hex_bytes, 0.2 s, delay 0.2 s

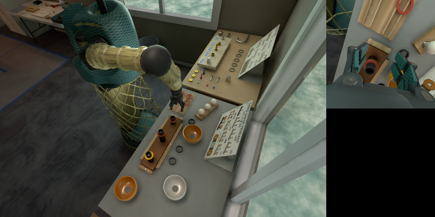R 12 1003 760, 1 100 -1, 95 -1 -31, 70. Base. Camera 1144, -8 80 60, 100 10 0

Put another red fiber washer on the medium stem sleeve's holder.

A9B8568CC8077ED8D15F2800800800
